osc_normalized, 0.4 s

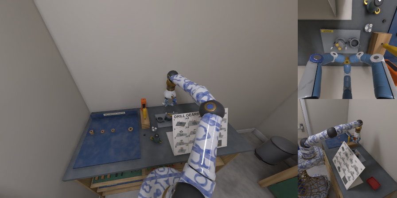R 611 -96 221, -1 1 -100, 47 88 1, 11, tips 0 -14 132, 11 6 132, -12 6 132. Base. Camera 26 139 753, 78 -11 -61, -13 -99 0

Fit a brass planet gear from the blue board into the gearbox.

[0.064, -0.117, -0.494, 0.003, -0.002, -0.041, 1.00, 0.000, 0.000, 0.000, 0.000, 0.000, 0.000, 0.000, 0.000, 0.000, 0.000, 0.000, 0.000]
